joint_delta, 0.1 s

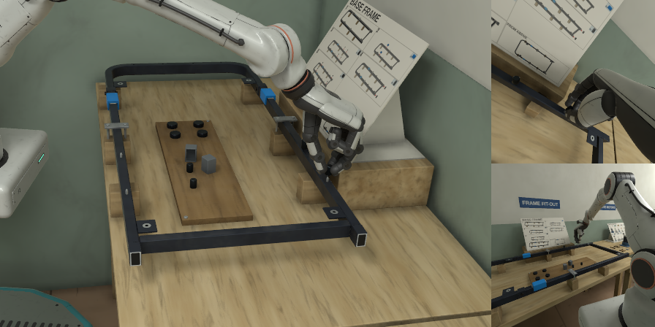R joints 10 38 72 16 42 -52, 835 -54 132, 4 1 -100, 97 26 4, 4, tips 21 53 176, 34 79 179, 9 77 178, -14 61 79, -31 59 72. Torso joints 430. Base. Camera 671 -1317 764, 0 89 -45, 100 3 6

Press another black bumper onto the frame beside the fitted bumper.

R499501510511486495496t502515495i498491497m499495498r500500500l501500500 B500500500
